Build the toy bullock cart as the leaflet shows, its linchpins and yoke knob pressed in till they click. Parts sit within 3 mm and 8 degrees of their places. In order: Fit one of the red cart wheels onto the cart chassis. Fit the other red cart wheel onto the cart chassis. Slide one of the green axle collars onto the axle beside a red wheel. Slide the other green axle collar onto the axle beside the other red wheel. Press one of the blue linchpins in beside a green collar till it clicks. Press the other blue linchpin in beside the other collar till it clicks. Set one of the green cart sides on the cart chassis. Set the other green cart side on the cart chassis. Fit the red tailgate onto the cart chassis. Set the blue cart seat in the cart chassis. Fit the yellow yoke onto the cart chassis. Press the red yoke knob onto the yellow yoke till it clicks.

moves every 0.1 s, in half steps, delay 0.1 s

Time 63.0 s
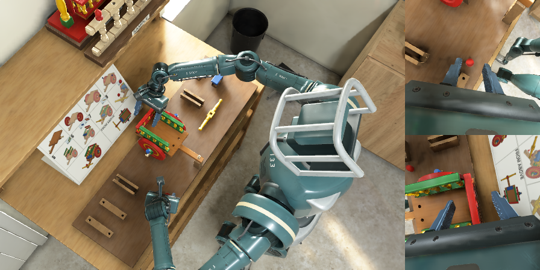C566 R467849416472586458416500555074e556787441 L490862349511585551598500478042e501789253

R500498500
R504480509500506502500
R510456520500514502500
R519442537500522502500
R527440546500530502500
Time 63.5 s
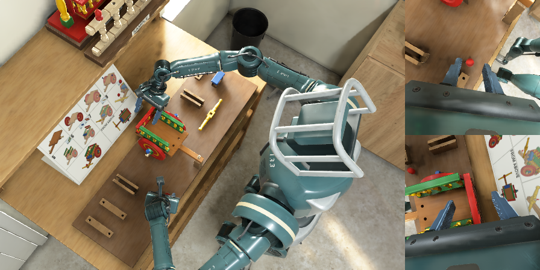C566 R468844418469586459419499559074e559784446 L490862349511585551598500478042e501789253

R543456551500536502500
R559478551498538502500
R569498551498538502500
R570510549498536500500
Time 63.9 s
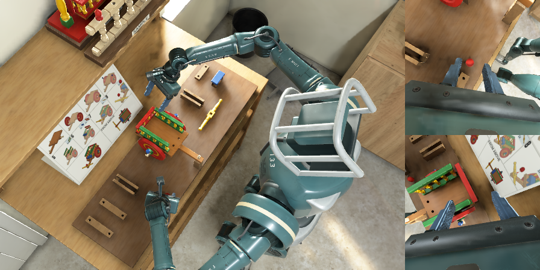C566 R477834429458585468437498578074e573775461 L490862349511585551598500478042e501789253

R570518549498536500500
R570520549500536502500e569474532
R570522549500536502500e570480528
R570524549498536502500e567490524
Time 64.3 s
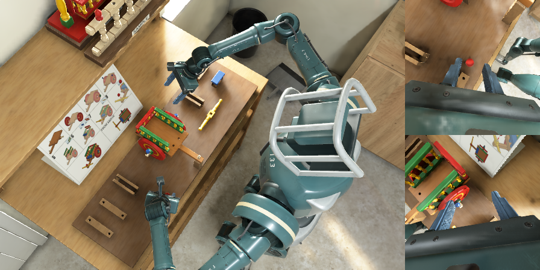C566 R493838440450584481461498592074e589769470 L490862349511585551598500478042e501789253

R570526549498538502500
R570526549500538500500
R570526549500536500500
R569528551500536502500
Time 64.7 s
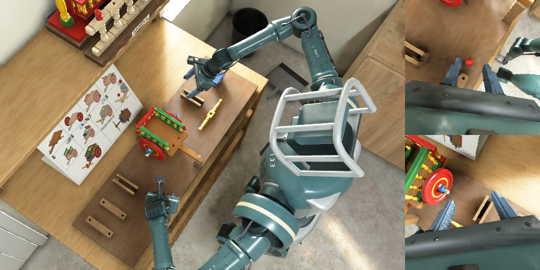C566 R508843451445584495489498599074e604769475 L490862349511585551598500478042e501789253

R569528551500538502500
R572528549500538502500
R570528549500538502500e563518502
R570528549498536500500e558514497
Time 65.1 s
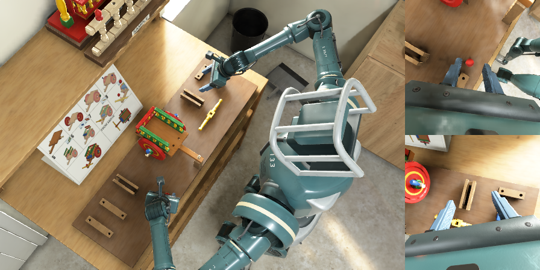C566 R524849462445583510517499599074e620774477 L490862349511585551598500478042e501789253

R571528551498536500500e558512495
R572528549500536502500
R561522541502532502500
R547518530500524500500
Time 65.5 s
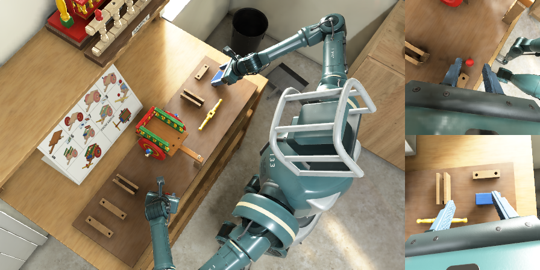C566 R539855473449582525544500590074e633777476 L490862349511585551598500478042e501789253

R527510520500514500500
hold
hold
hold
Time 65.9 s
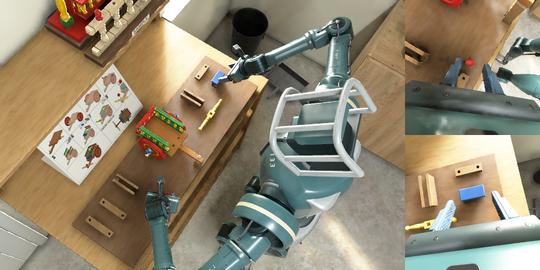C566 R546858478452582531554500584074e638778475 L490862349511585551598500478042e501789253

R500500500
R500502500500500500514
R496516501
R491534502
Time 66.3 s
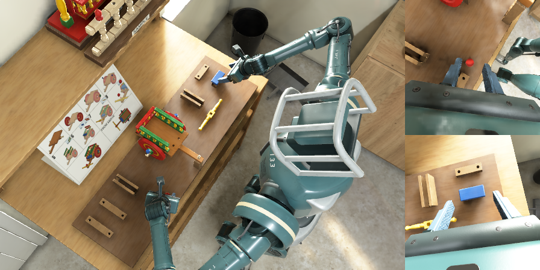C566 R546858478452582531554500584083e638778475 L490862349511585551598500478042e501789253

R489548504
R487554504
R489550502e465518503
R491538502e471512502
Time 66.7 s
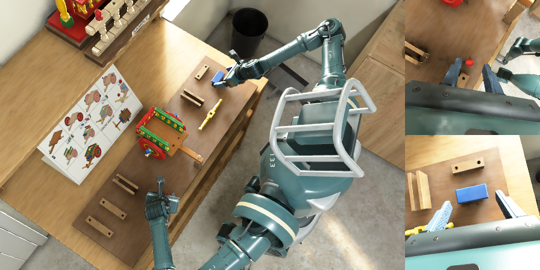C566 R543869479452582531554500584088e632782476 L490862349511586551598500478042e501789253

R496520501
hold
R500500500
hold
R500500500500502500460
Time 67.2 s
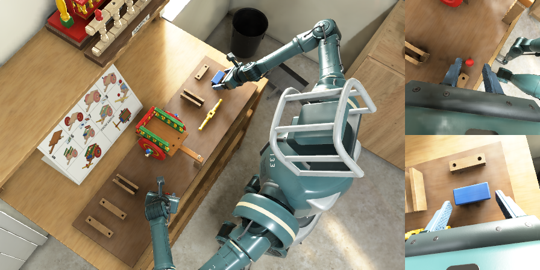C566 R542872479452582531554500584088e628784476 L490862349511585551598500478042e501789253

R500500500500502500460
R500500500500500500460
R500500500500500500460
R500500500500500500490
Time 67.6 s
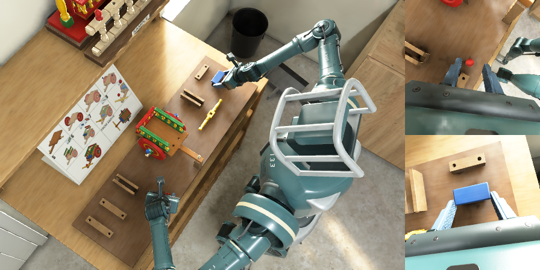C566 R542873479452582531555500584068e628784476 L490862349511585551598500478042e501789253

R500500500500500500490
R500498500500500500490
R499482496
R498462489
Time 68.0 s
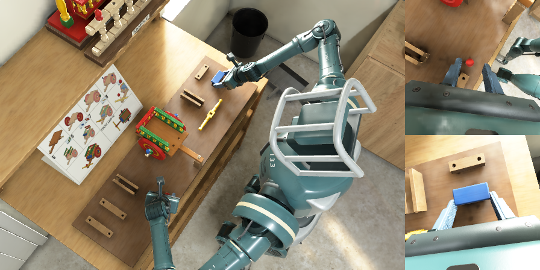C566 R542872479452582531555500584067e628784476 L490862349511585551598500478042e501789253

R491450464
R487450434
R483458415e469492504
R480464406e454494505
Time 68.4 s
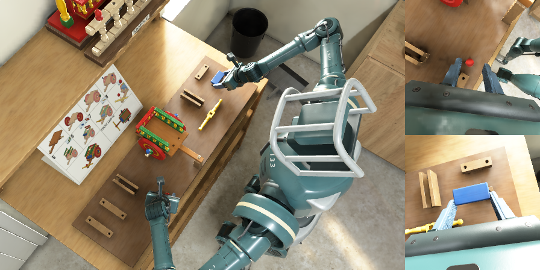C566 R541863471452582531555500584067e629782476 L490862349511585551598500478042e501789253

R481468402e440500502
R479470402
R473472403
R469476402
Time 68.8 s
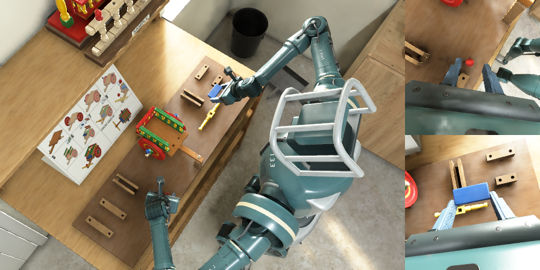C566 R537855449452582531555500584067e616781477 L490862349511586551598500478042e501789253

R465480401e394508479
R460482404e388506467
R454482407e389510455
R451486408e396514448
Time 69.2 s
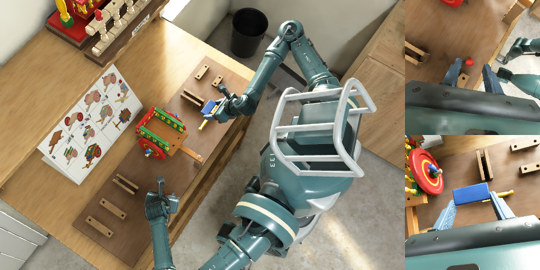C566 R529850428452582531555500584067e594784472 L490862349511586551598500478042e501789253

R449488410e402514439
R445490411e409510435
R442492415
R443494419
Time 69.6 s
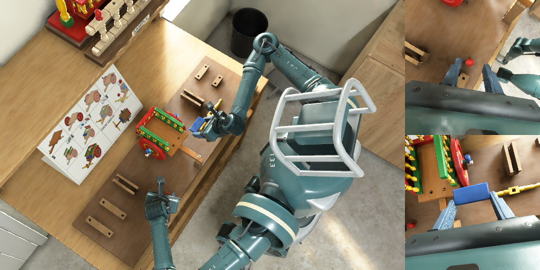C566 R518848408452582532555500584067e571786459 L490862349511586551598500478042e501789253

R452494435
R464496454500498502500
R480498476
hold
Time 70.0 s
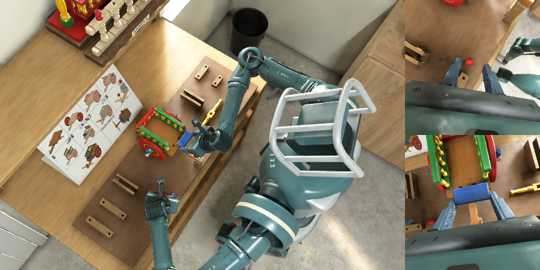C566 R507847393452582531554500584067e559789446 L490862349511585551598500478042e501789253

R500500498
hold
R500500500
R488502510
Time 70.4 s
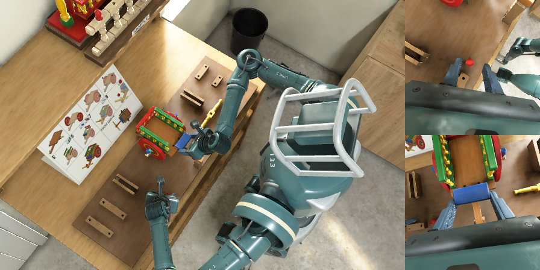C566 R507847392452582531554500584067e559789445 L490862349511585551598500478042e501789253

R471504521
R469508522
R474514517498502500500
R484518509
